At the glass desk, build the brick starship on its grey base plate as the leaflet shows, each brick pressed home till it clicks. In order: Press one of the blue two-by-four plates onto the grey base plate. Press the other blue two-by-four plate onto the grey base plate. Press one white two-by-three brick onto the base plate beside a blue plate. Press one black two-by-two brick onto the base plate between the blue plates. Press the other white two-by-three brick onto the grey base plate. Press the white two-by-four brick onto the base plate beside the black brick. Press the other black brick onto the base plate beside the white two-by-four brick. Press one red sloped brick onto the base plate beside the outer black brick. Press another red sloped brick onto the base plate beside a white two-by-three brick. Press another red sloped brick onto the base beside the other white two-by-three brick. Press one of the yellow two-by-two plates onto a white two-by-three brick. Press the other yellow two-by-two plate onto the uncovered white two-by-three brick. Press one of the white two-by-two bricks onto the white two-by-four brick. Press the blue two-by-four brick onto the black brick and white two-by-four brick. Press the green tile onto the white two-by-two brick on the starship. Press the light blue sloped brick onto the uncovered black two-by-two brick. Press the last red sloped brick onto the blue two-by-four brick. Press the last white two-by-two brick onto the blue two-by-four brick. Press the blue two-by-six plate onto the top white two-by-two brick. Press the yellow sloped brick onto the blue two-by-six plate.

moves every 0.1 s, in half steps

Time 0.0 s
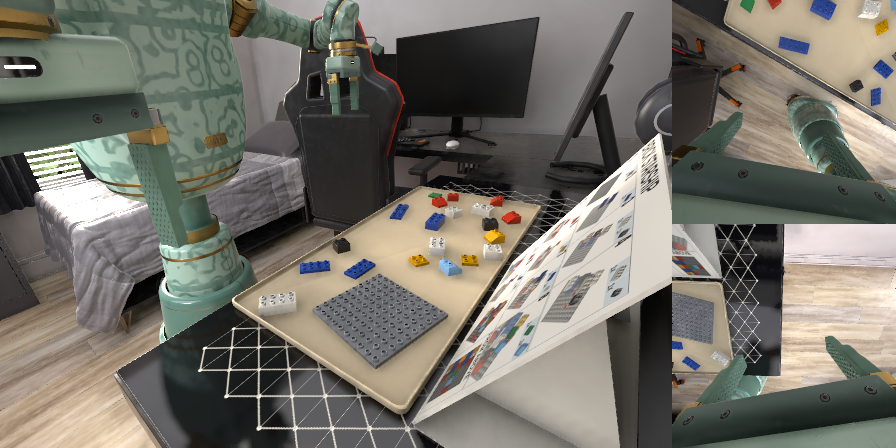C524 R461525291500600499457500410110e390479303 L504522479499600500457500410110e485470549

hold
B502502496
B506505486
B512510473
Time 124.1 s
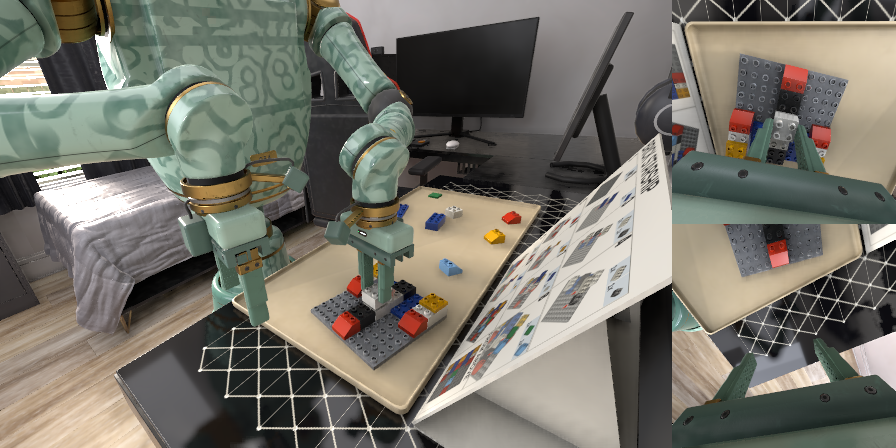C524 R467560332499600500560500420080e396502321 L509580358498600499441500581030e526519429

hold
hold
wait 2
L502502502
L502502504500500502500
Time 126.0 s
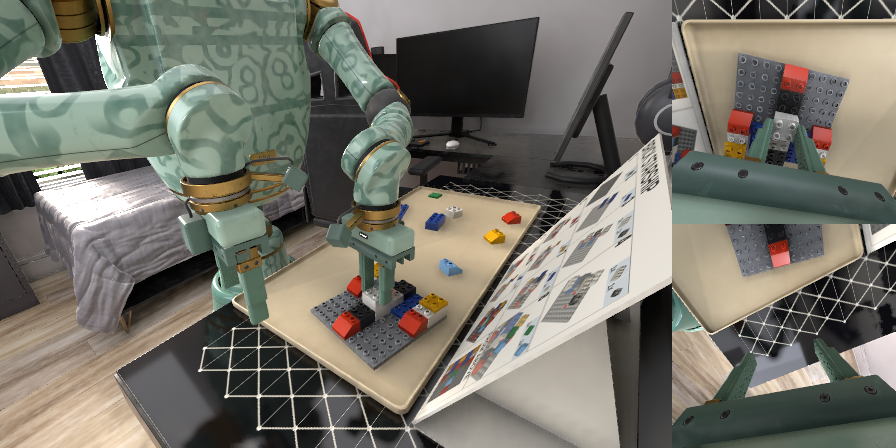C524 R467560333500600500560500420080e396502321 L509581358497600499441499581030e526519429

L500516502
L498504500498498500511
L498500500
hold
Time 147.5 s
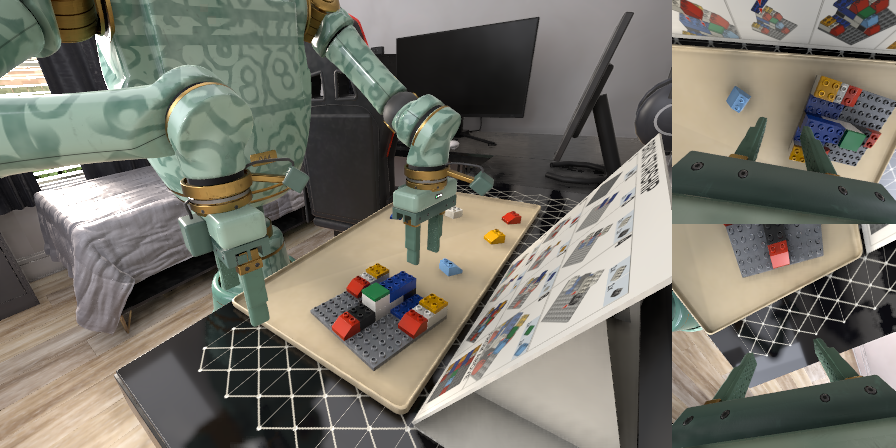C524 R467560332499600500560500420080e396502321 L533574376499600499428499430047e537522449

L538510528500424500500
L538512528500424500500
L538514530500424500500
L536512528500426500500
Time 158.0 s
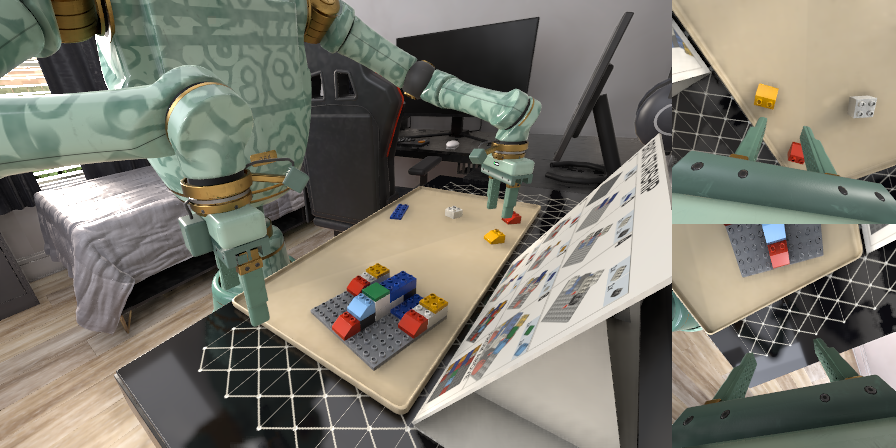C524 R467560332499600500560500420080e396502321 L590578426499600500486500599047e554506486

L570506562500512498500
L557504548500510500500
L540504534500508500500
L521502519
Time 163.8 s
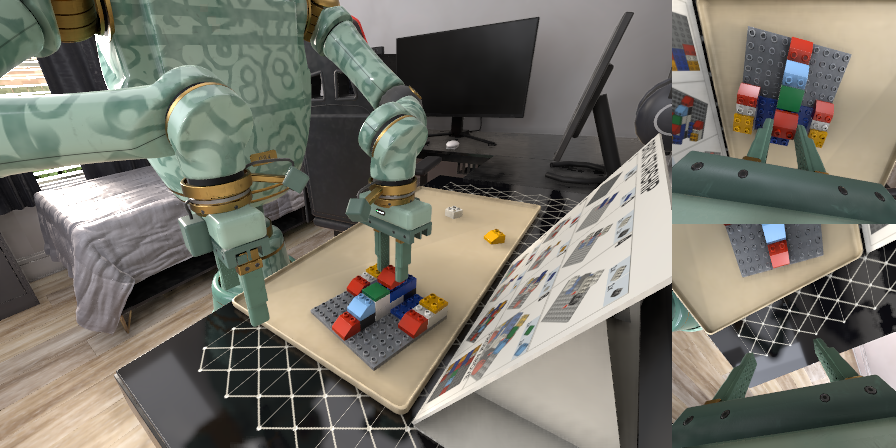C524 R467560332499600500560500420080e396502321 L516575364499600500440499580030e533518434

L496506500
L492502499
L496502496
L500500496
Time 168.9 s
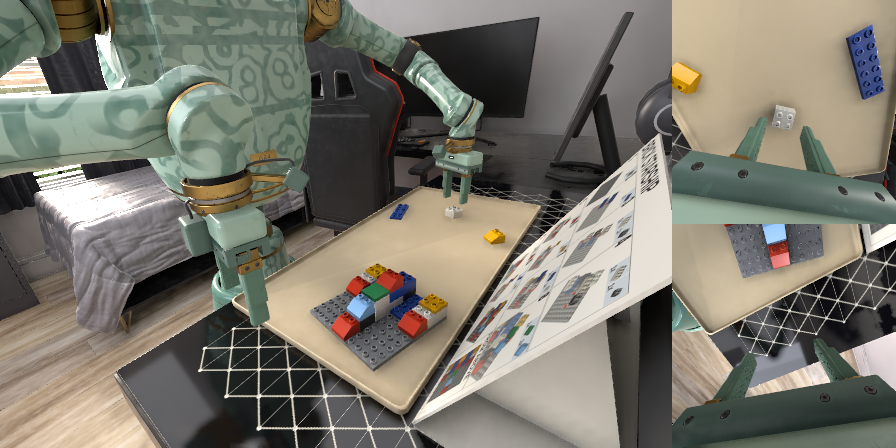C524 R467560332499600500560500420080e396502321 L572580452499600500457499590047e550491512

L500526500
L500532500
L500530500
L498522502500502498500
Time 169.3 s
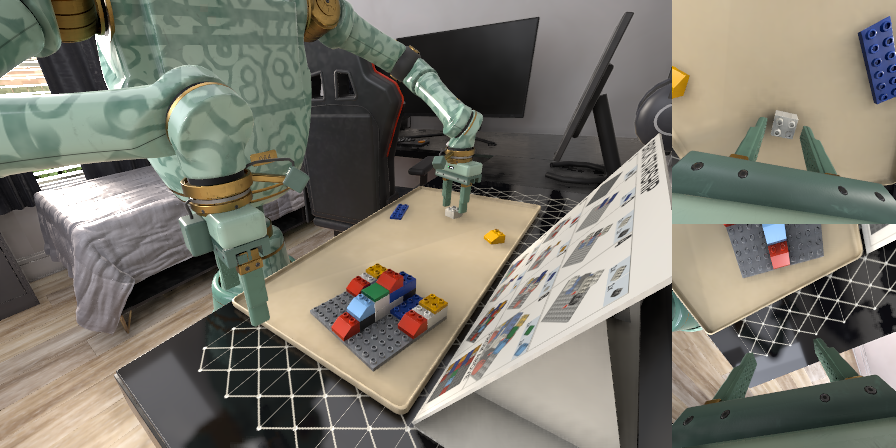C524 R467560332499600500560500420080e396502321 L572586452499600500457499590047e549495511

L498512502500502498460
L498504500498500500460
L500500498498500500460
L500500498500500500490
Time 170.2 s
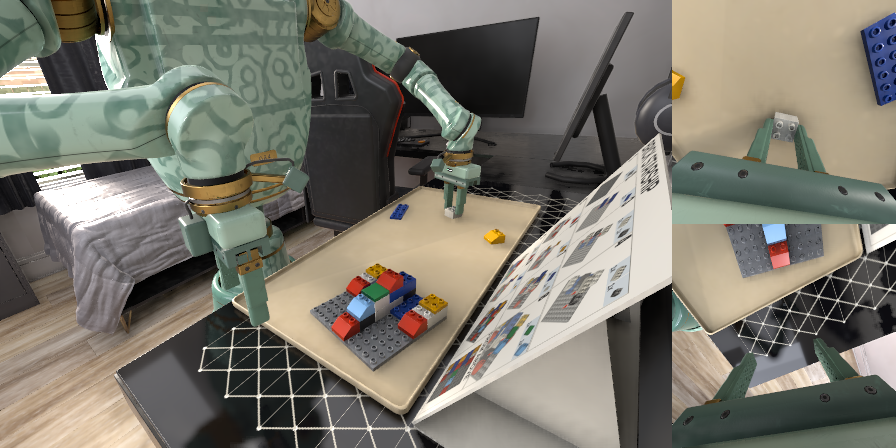C524 R467560332499600500560500420080e396502321 L571587452499600500457500590030e549496511

L498476496
L493452488500498500500
L484448471
L471456452500496500500
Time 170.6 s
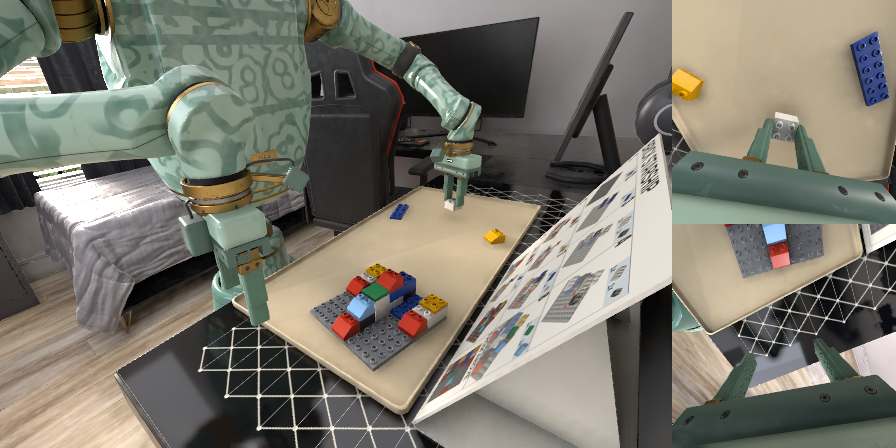C524 R467560332499600500560500420080e396502321 L570580449499600500457500590030e550493511

L459464428500494500500
L448470413500494502500
L446474407500494500500
L446478405500494500500
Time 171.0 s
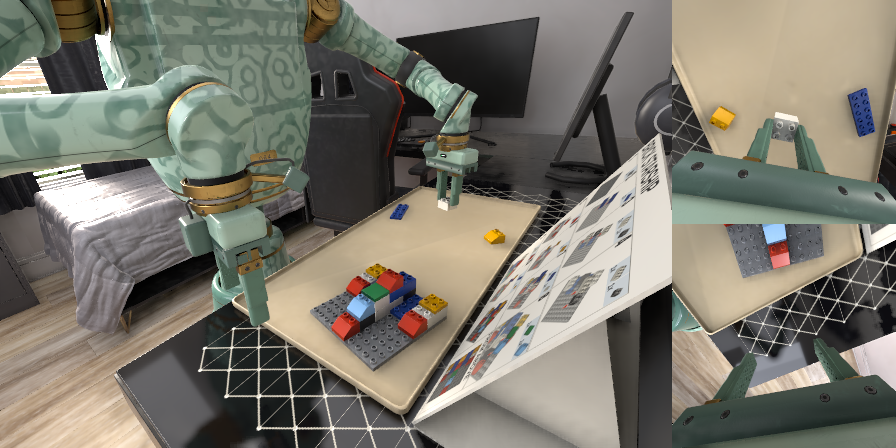C524 R467560332499600500560500420080e396502321 L559573432499600500453500588030e552500502

L444482405500494500500
L444484405500494500500e497548416
L444486405498494500500
L444488405498494500500
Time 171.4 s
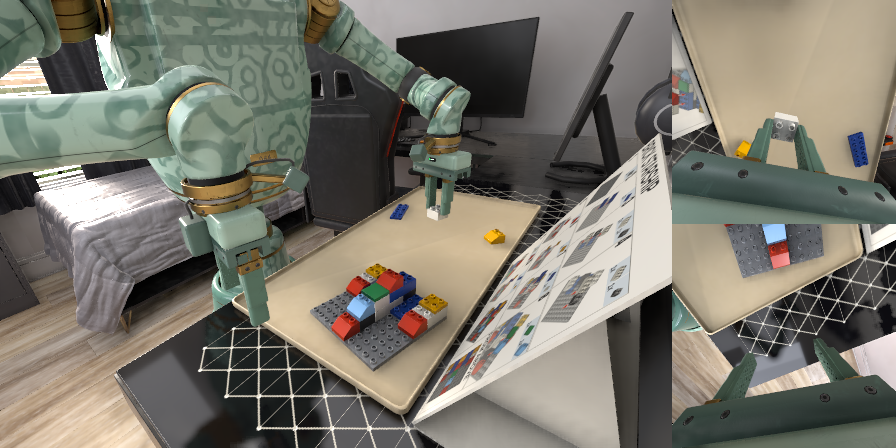C524 R467560332499600500560500420080e396502321 L547569411499600500449500586030e551510483

L444490407500494500500
L444492407500494500500
L446494405498494500500
L446496407498494500500
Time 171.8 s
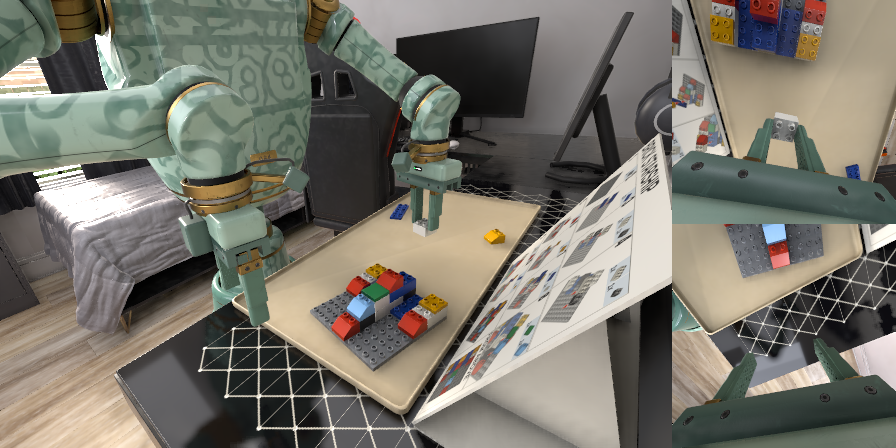C524 R467560332499600500560500420080e396502321 L535568390499600500445500583030e548515462

L446496409500494500500
L448498413500494500500e458508410
L455500427
L467504446498496500500
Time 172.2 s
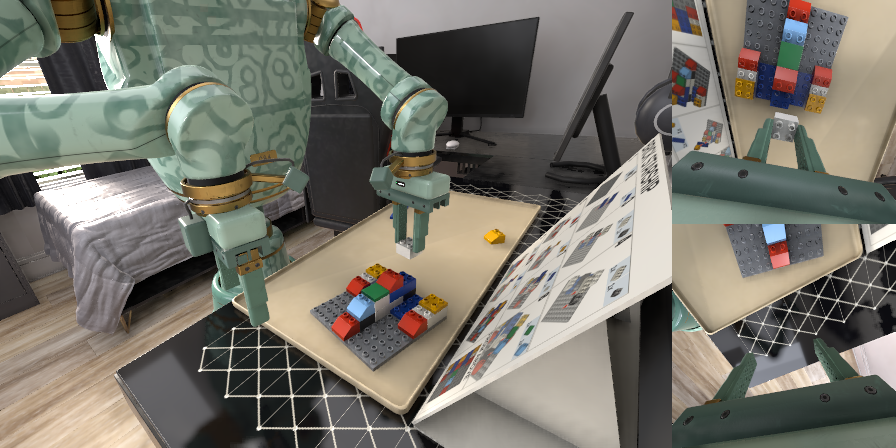C524 R467560332499600500560500420080e396502321 L524568372499600500441499581030e540516442

L482508469
L493510486
hold
hold
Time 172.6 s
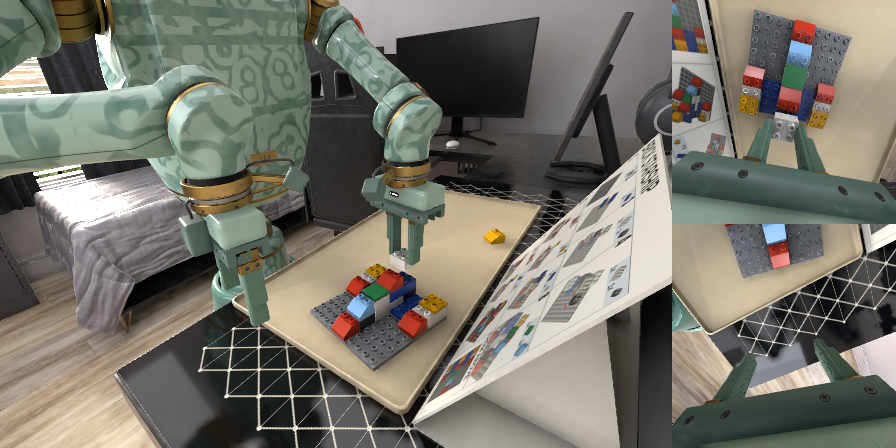C524 R467560332499600500560500420080e396502321 L522569367499600500440499580030e537516438

hold
hold
hold
L498508502
L498518502
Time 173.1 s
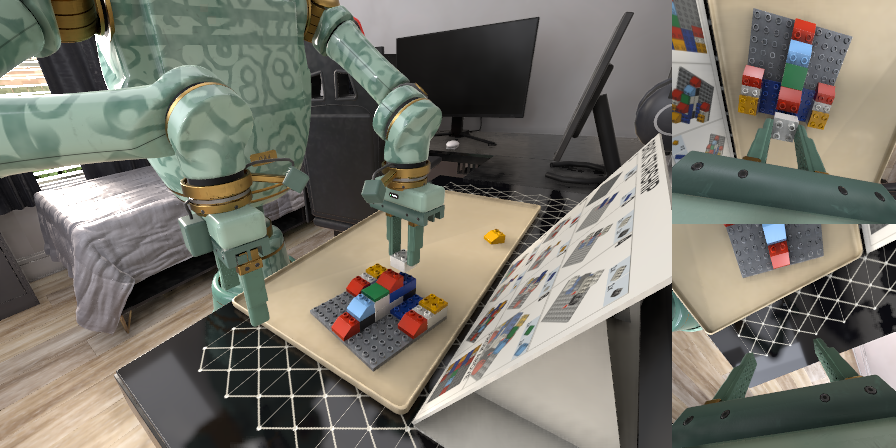C524 R467560332499600500560500420080e396502321 L522571368499600500440499580030e537517439

L500522500
L500520500
L500516502
L500512502
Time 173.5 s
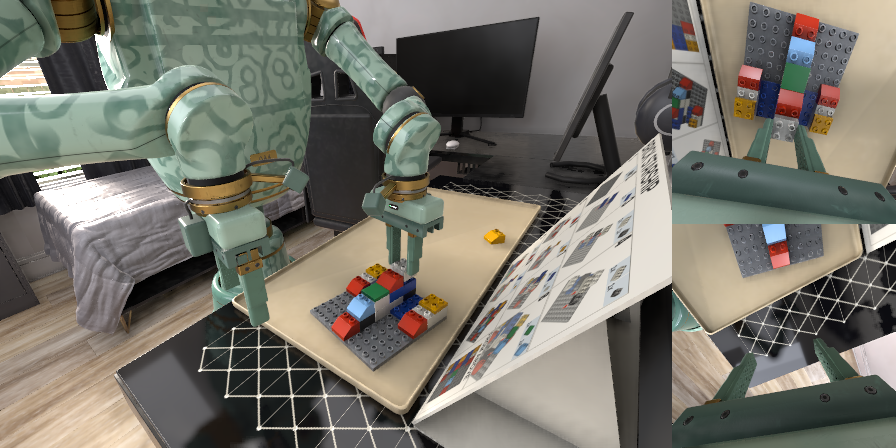C524 R467560332499600500560500420080e396502321 L522575368498600500440499580030e535518439

L496506500
L492502497
L496502496
L502500496
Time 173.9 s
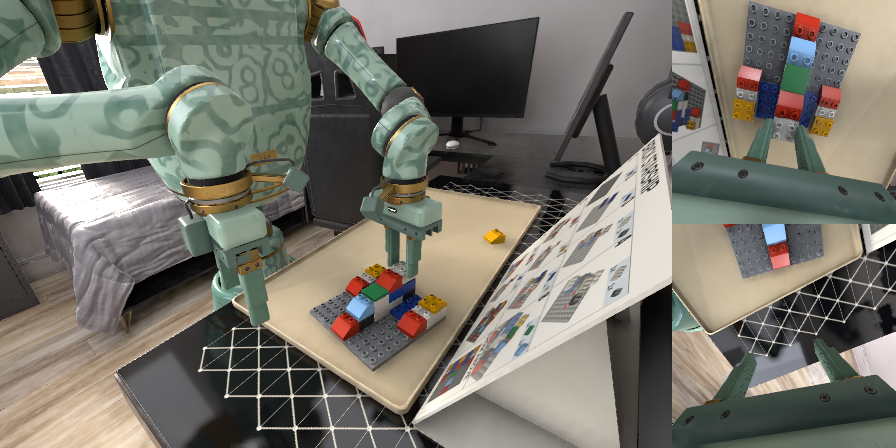C524 R467560332499600500560500420080e396502321 L521576367499600500440499580030e535519438

L500500500
L500502504
L500510504
L500520504
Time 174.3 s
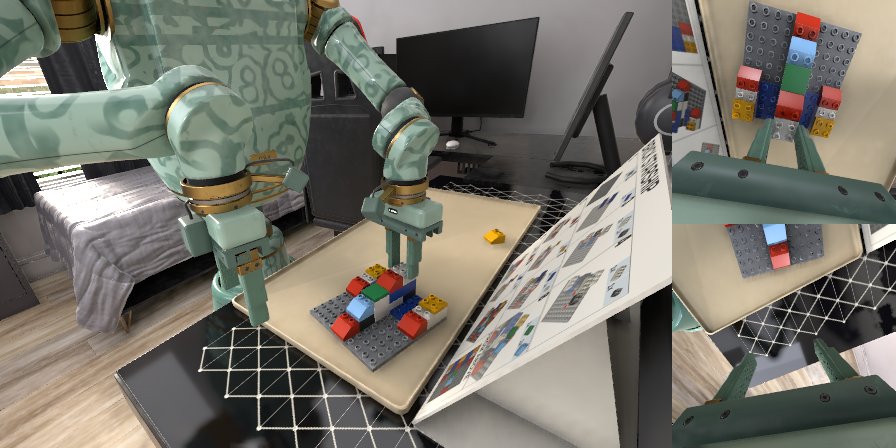C524 R467560332499600500560500420080e396502321 L521576367499600499440500580030e535519439

L500522502
L500526504
L500528504500500500500
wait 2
L500516504
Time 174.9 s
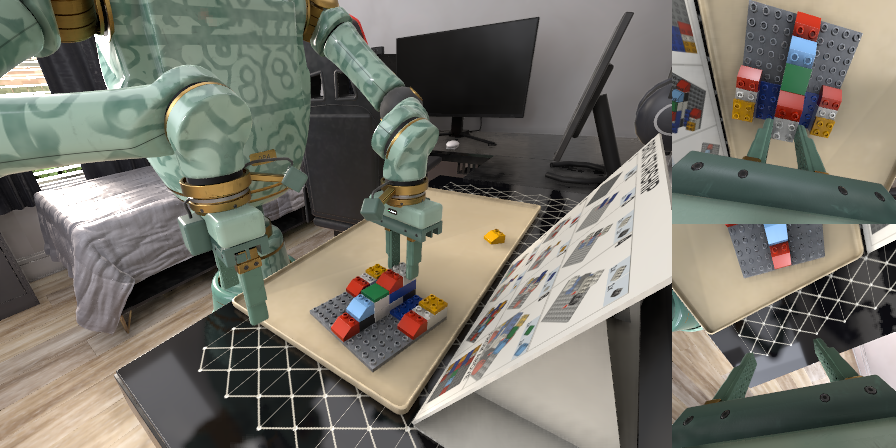C524 R467560332500600500560500420080e396502321 L521576367499600499440500580030e534519438

L500504504500500500511
L500500504
L500498502
hold
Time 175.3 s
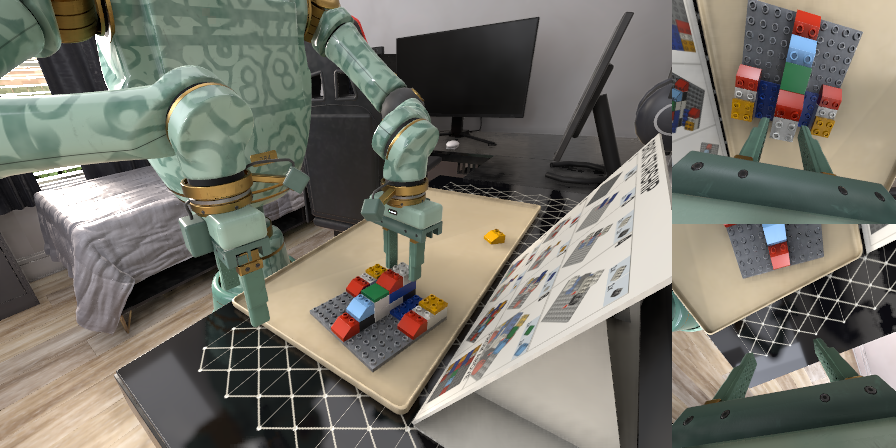C524 R467560332499600500560500420080e396502321 L522576367499600499440500580041e535519439

L500494502
L501482508
L503470518500498500500
L506470538500494500500
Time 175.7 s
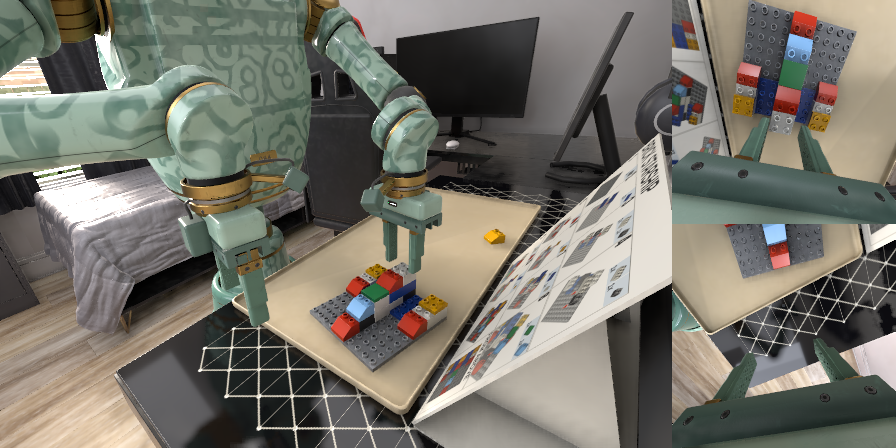C524 R467560332499600500560500420080e396502321 L522573369499600499440500580041e537518440

L508476560500490500500
L513486581500486502500
L516494599502484502500
L517500607502484500500
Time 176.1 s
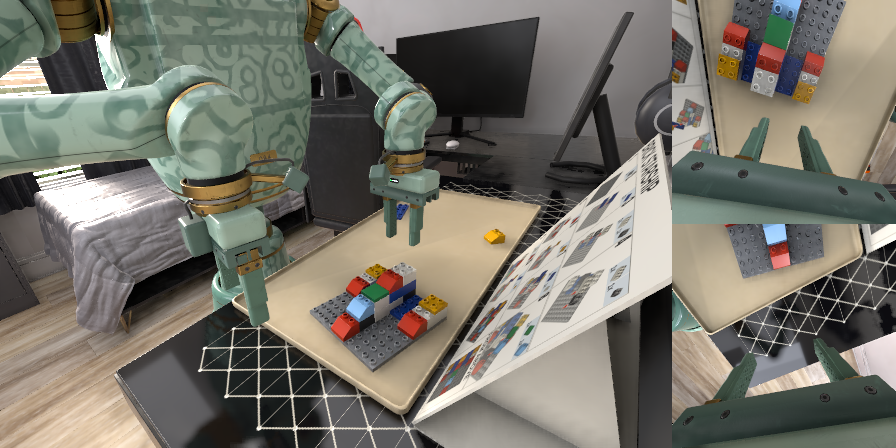C524 R467560332499600500560500420080e396502321 L525569386499600499433500574041e544518456

L517504609502484500500e521498605
L517510609502484502500
L517514609502484502500
L517514609500484500500
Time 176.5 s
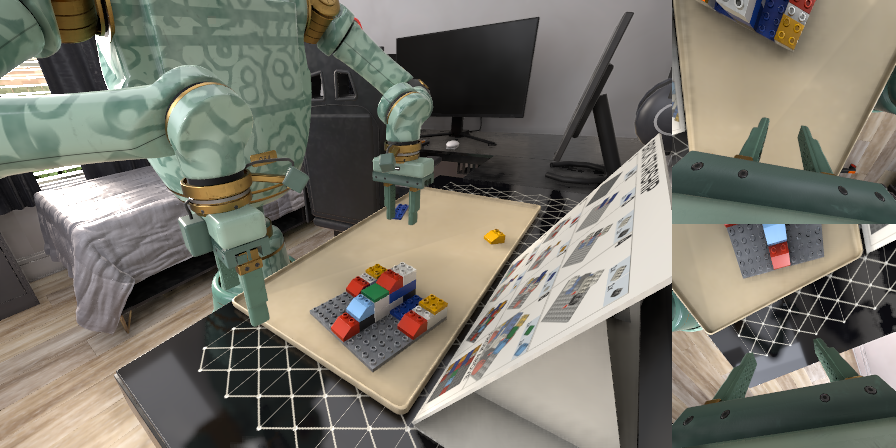C524 R467560332499600500560500420080e396502321 L528571409499600499424500565041e548516479

L517516609500484500500
L515518609502484500500
L517518609502484500500
L517516609500484500500
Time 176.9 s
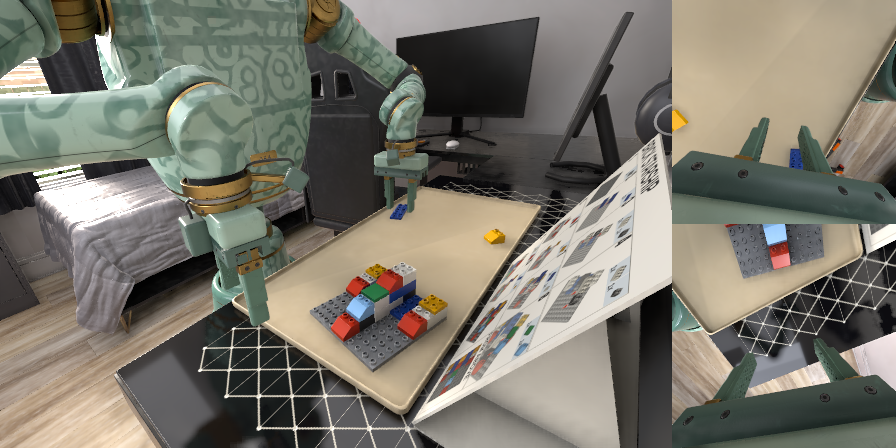C524 R467560332499600500560500420080e396502321 L532574433499600499417500555041e548506502

L517516607500484500500
L517516605500484500500
L516514597500484500500
L513510577502488502500
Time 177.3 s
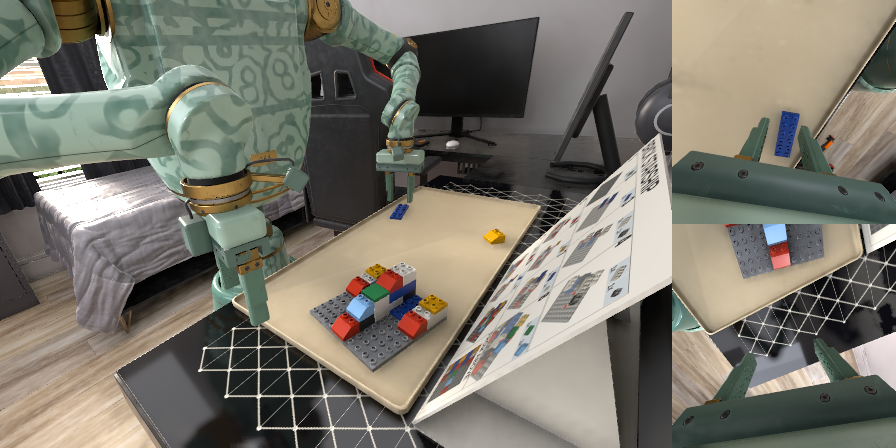C524 R467560332499600500560500420080e396502321 L536578455499600499410500545041e548487518

L510508558502492502500
L504506534500496500500
L501504514
L500502504500498500500
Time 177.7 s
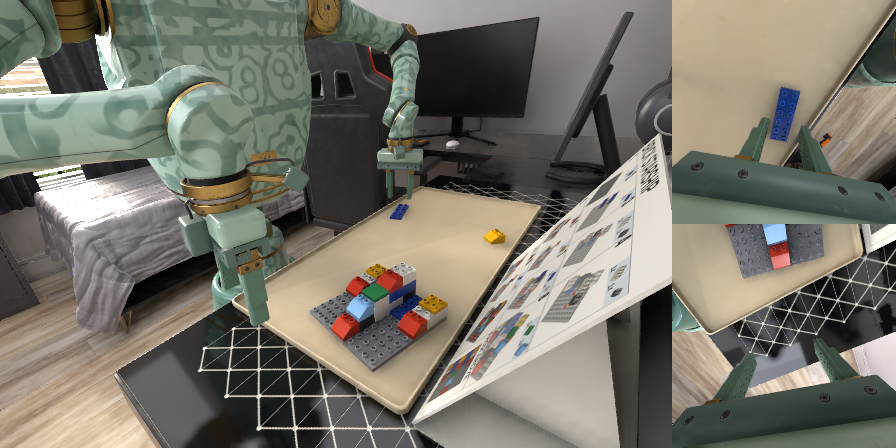C524 R467560332499600500560500420080e396502321 L537579463499600499409499541041e548480520

hold
hold
hold
hold
L498514500
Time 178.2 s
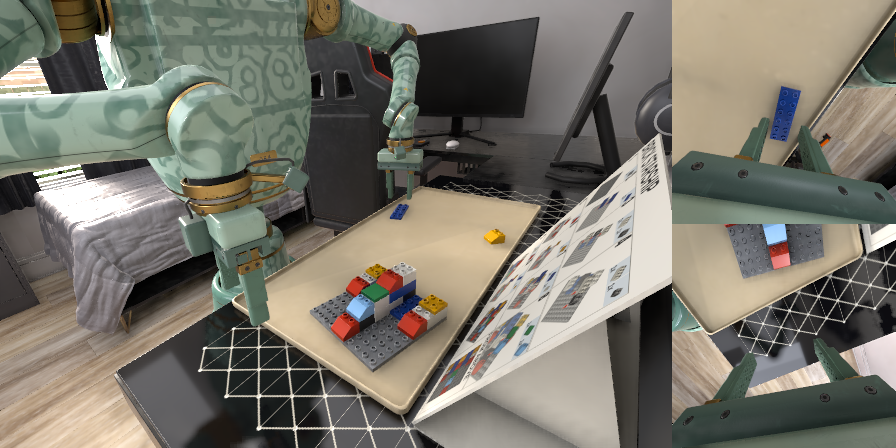C524 R467560332499600500560500420080e396502321 L537580463499600499409499540041e548480520

L498530500
L500538502
L500536502
L500526500
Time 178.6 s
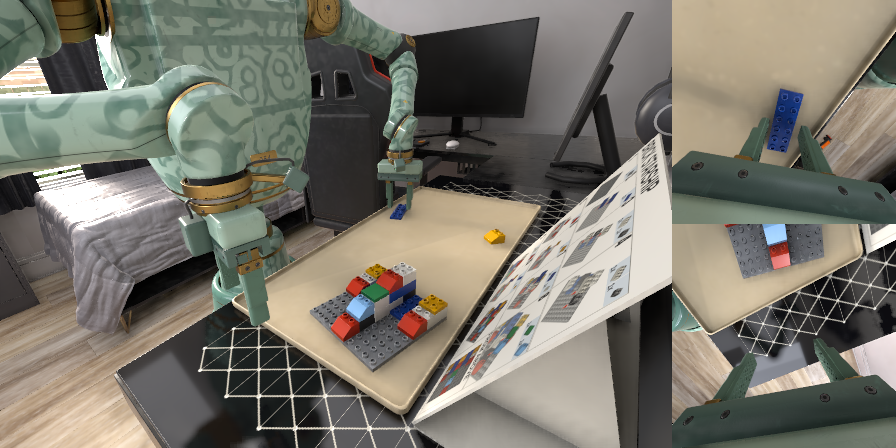C524 R467560332499600500560500420080e396502321 L537588464499600499409499540041e547486520

L500514500500500500460
hold
L498500498
hold
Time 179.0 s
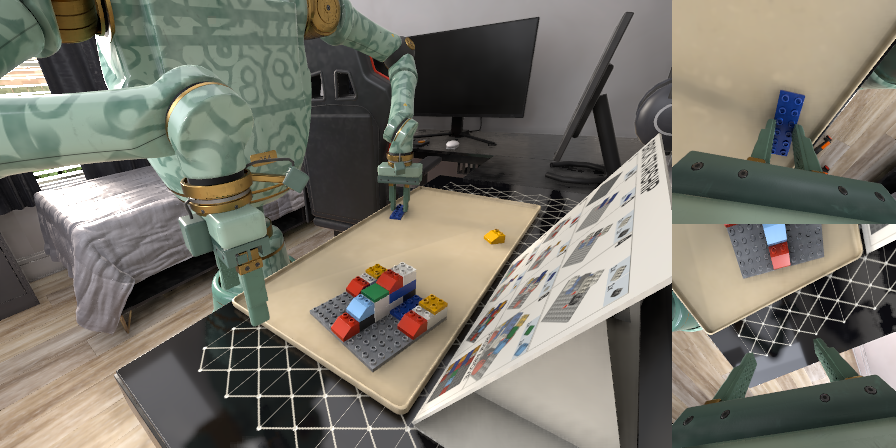C524 R467560332499600500560500420080e396502321 L537589463499600499409499540024e546488519

hold
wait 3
L500476496500502500500
L499454488500508500500
L494450468500520500500
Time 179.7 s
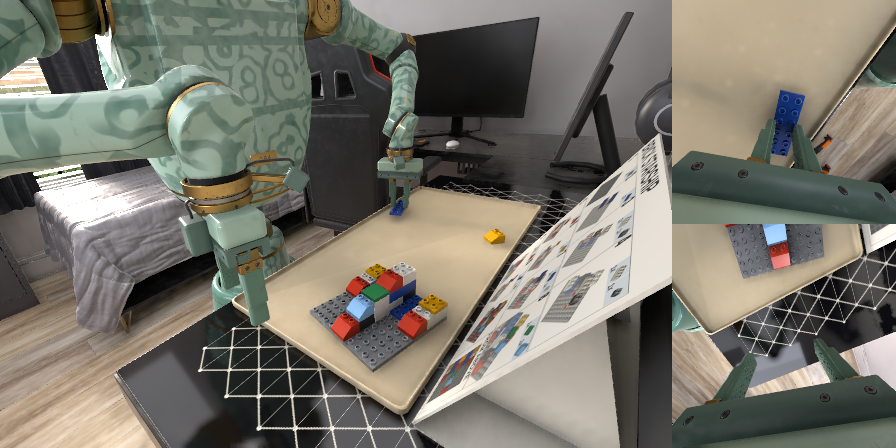C524 R467560332499600500560500420080e396502321 L537584462499600499410499543024e547485520

L490458444500534500500
L487464419500550500500
L484468403500560500500
L481472395500564500500
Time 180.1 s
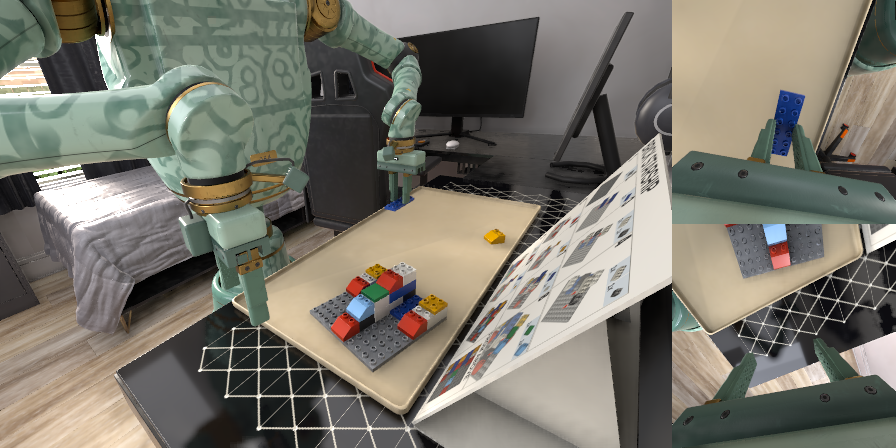C524 R467560332499600500560500420080e396502321 L534575446498600500430499571024e548495513

L481474391500566500500
L481478391500566498500
L483480393500566498500
L483482395500566500500
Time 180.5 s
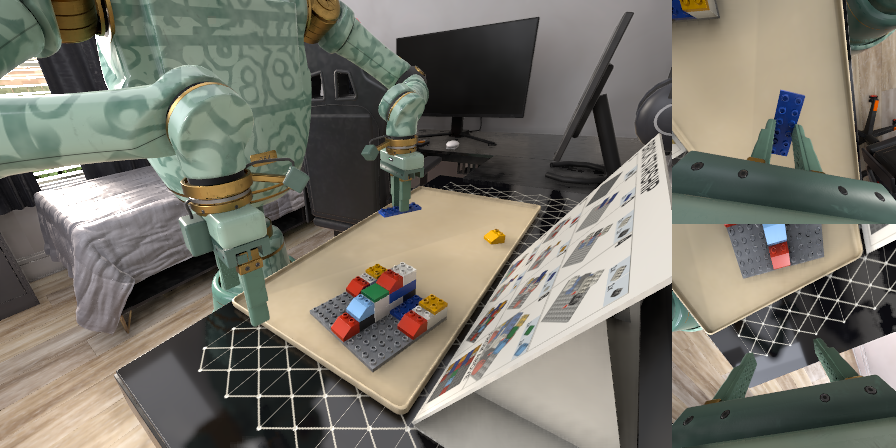C524 R467560332499600500560500420080e396502321 L530571423499600500473500596024e550510492

L481484393500566500500
L481486393500566500500
L481490395500566500500
L481492395498566500500e477516397
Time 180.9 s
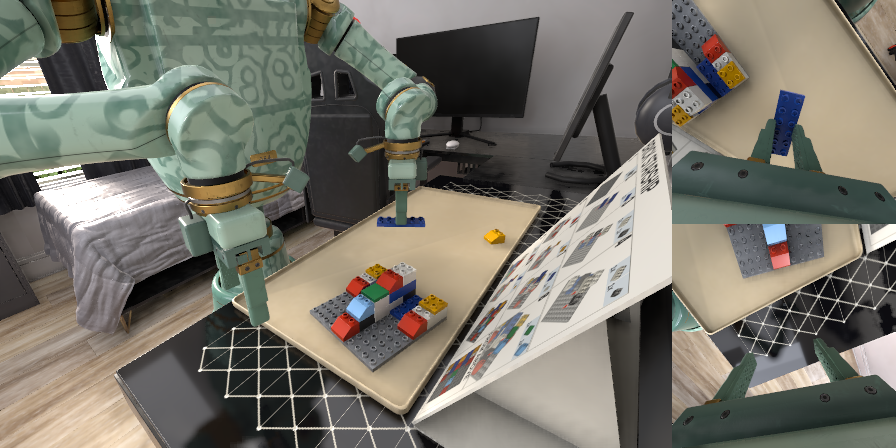C524 R467560332499600500560500420080e396502321 L526568399499600502524499597024e549515467

L483496395498566500500e470512400
L483500397498564500500e466506402
L484504401498562500500e462502408
L487506417498552500500
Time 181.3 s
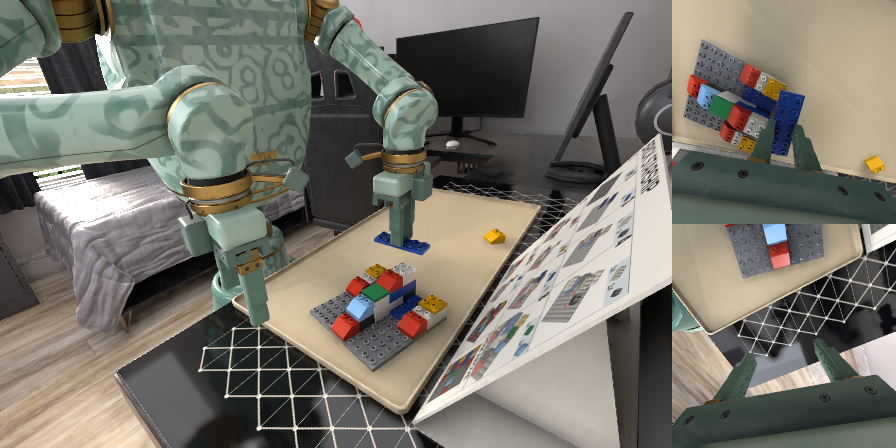C524 R467560332499600500560500420080e396502321 L523568376499600502567499574024e541516445

L490506439498538500500
L494506466498522498500
L497504488498510500500
L500502498498502500500
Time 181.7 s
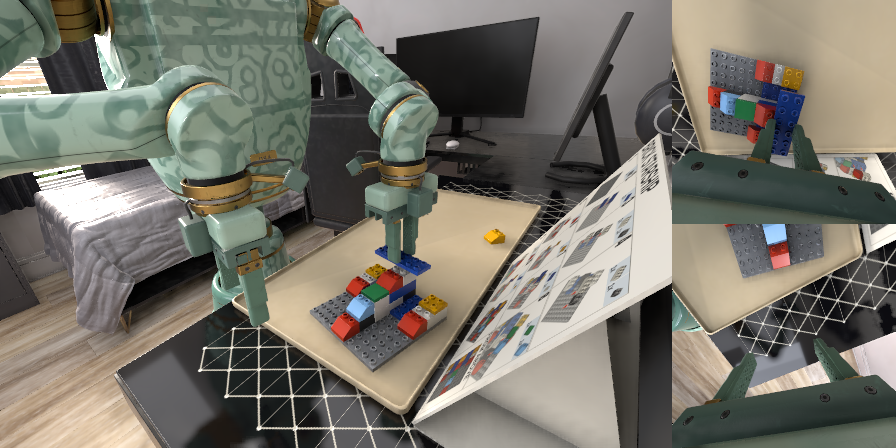C524 R467560332499600500560500420080e396502321 L521569367500600501581500559024e537516437

hold
hold
hold
hold
L502506500
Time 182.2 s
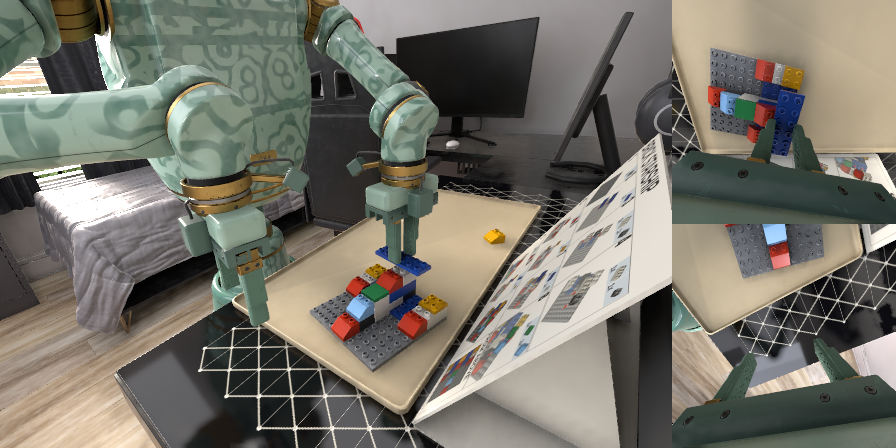C524 R467560332499600500560500420080e396502321 L521569367500600501581500559024e537516437

L502512498
L500514498
L500512500
L502506504
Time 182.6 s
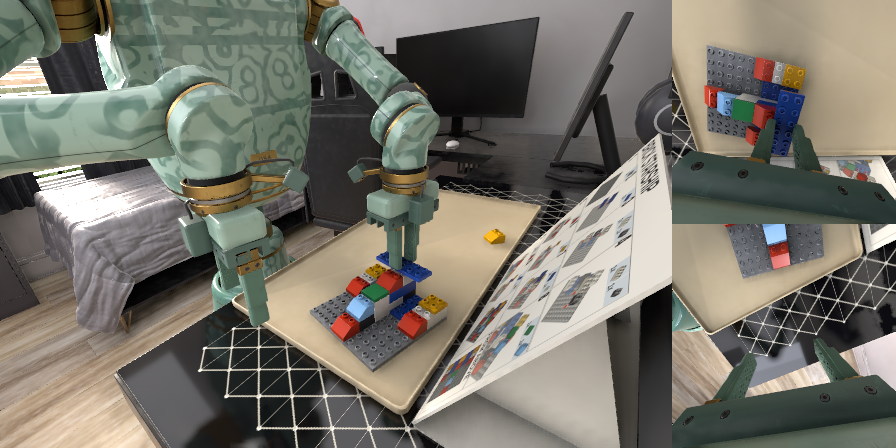C524 R467560332499600500560500420080e396502321 L521572367500600501580500559024e536517437

L504502504
L500500502
L496500502
L498500498
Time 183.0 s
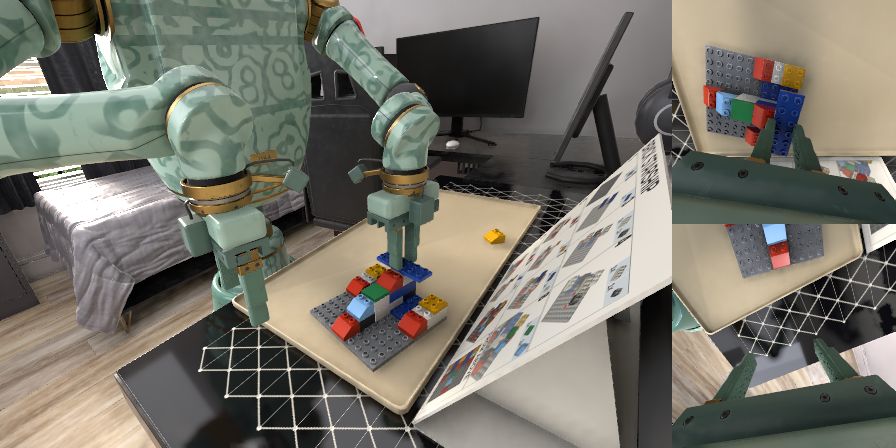C524 R467560332499600500560500420080e396502321 L522572367500600501580500559024e536517438

L500502498
L500510498
L500520500
L500524502
